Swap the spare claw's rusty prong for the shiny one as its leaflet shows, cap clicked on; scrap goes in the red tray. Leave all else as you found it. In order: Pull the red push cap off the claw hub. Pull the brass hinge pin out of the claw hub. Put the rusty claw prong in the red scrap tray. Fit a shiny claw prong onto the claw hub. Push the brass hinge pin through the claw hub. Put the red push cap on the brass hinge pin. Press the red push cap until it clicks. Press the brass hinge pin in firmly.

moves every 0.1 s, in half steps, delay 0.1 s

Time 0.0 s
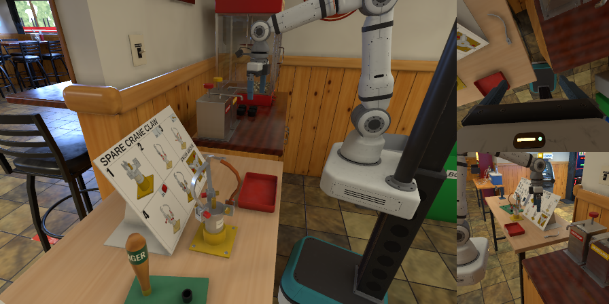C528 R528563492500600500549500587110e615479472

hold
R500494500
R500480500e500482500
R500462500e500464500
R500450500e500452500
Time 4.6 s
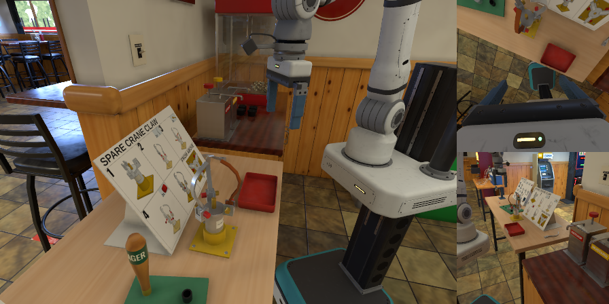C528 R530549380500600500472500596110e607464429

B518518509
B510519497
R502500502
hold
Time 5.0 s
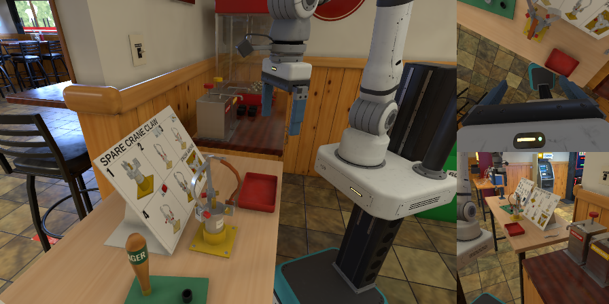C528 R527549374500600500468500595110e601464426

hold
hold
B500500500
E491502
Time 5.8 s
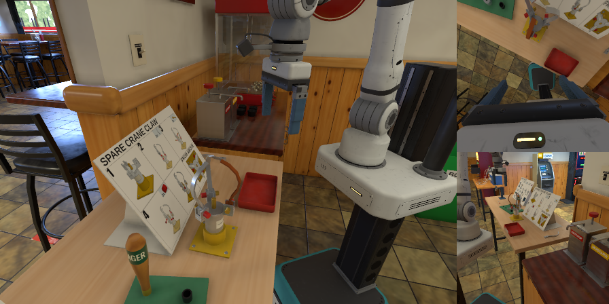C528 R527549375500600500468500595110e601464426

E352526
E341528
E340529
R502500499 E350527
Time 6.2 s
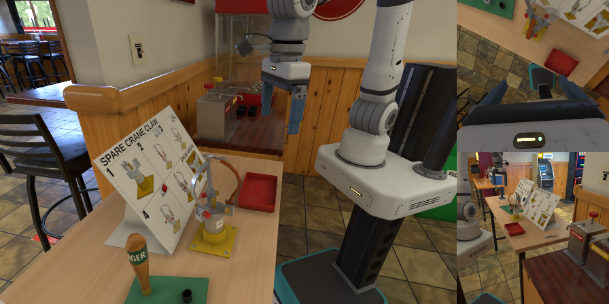C528 R527549375500600500468500595110e601464426

E371523
E401518
E437511
hold
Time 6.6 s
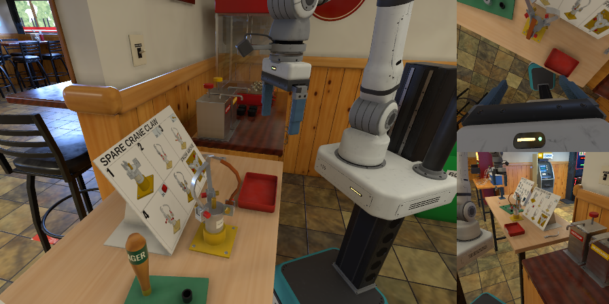C528 R527549375500600500468500595110e601464426

hold
hold
hold
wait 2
R498504500501496502460
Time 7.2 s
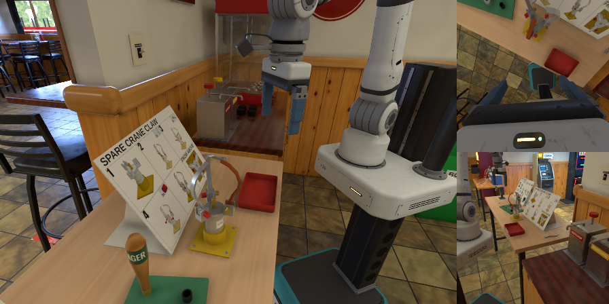C528 R527549375500600500468500595110e601464426

R496510499505494505460
R494520499510488509460
R492530500513484514500
R490538500516478518460
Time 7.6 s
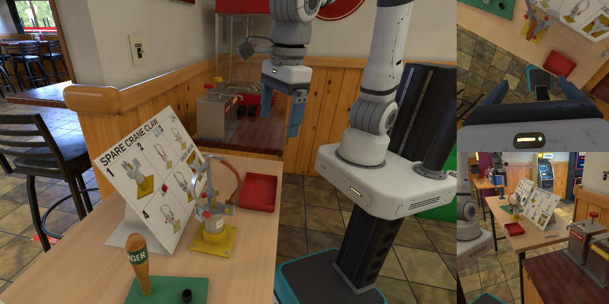C528 R526550375498600502466497594105e600464425

R488542497518476521460
R486544497520474521460
R486544497520474521460
R486544497520474521462
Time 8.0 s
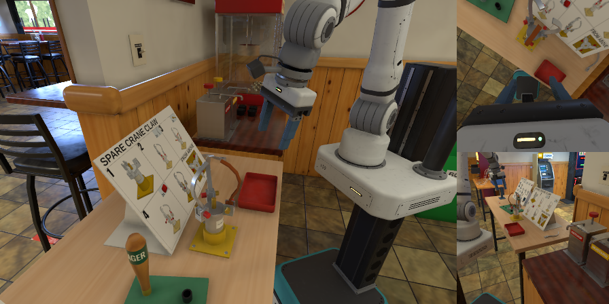C528 R524559374482598513451480585064e599465422

R486542497518474521500
R486542497520474521500
R487542495520474521500
R487542495520474521500
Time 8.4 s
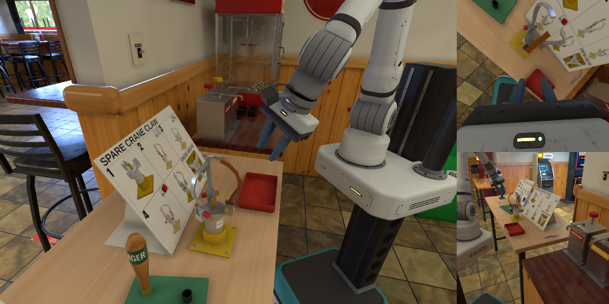C528 R521568374466591521441461571028e598466417

R487542495518474521500
R487542495520474521500
R487542493520474521500
R487542493520474521500
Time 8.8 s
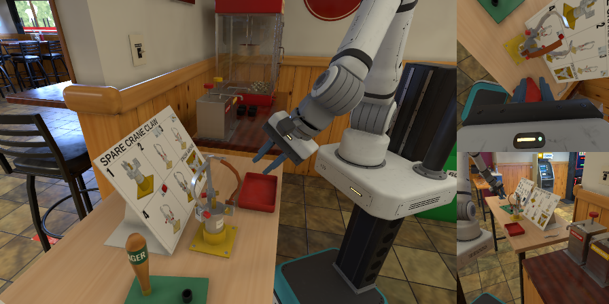C528 R518576373449582525437444553026e595468411

R487540493520474521500
R487540493519472523500
R488540491518474521500
R490536491516476518500
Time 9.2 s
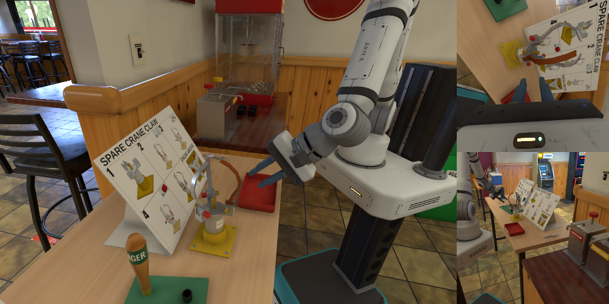C528 R516585371433570525438428533026e591472403

R490530491514480518500
R493522494511484513500
R497514495506490508500
R499506498503494503500
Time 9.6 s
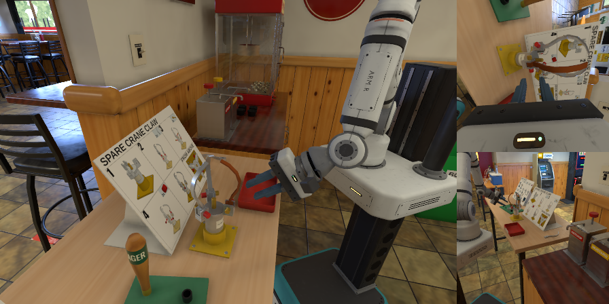C528 R514591370422559521443419516026e587476395

R500502500
hold
hold
R495504503
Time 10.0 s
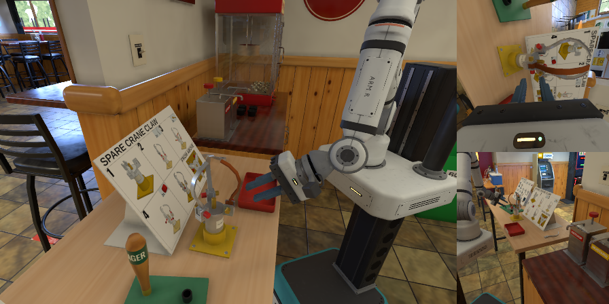C528 R514592369421558520444418513026e587477394

R486510505
R473518510
R464526512
R462530513
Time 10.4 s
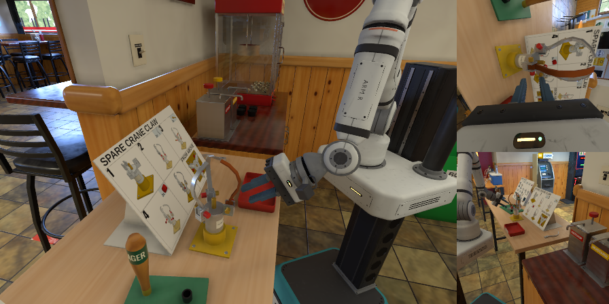C528 R510595371421558520444418514026e585478393

R464528512
R469522509
R475518508
R482512506
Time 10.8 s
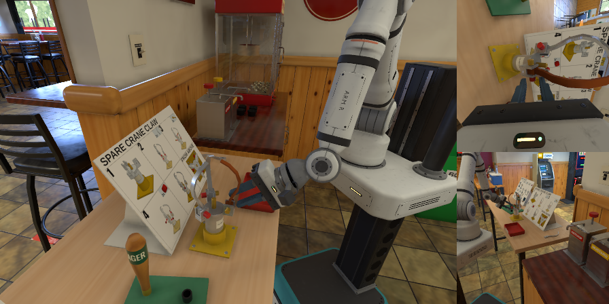C528 R503600373421558520444418514026e578482392

R489508503
hold
hold
hold
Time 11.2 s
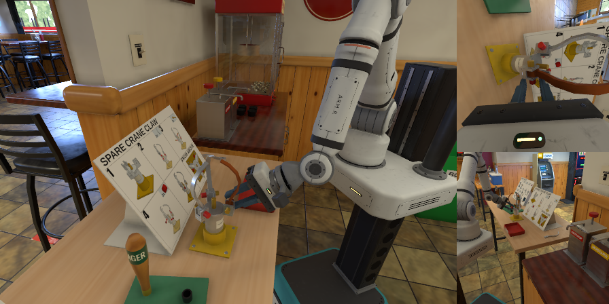C528 R501602374421558520444418514026e575484391

R500498500500500500474
hold
R500500500
hold
hold
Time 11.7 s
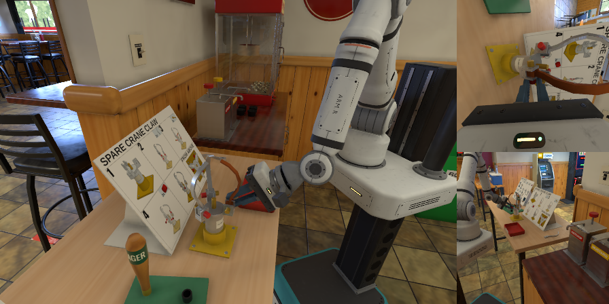C528 R501602374421558520444418514013e575484391

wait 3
R501500504
R502500509
R504498516
R505498520
R504498516
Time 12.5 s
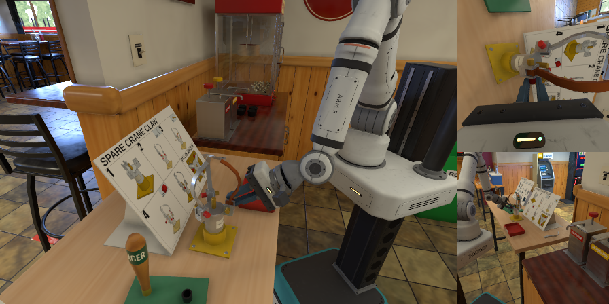C528 R502602375421558520444418514013e575483392

R503500511
hold
hold
hold
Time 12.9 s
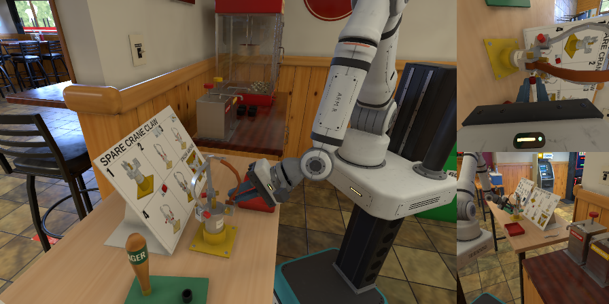C528 R503602377421558520444418514013e575483393

hold
R501498504500500498500
R504500507499500496500
R508500510498500489500
R514502512496500484500
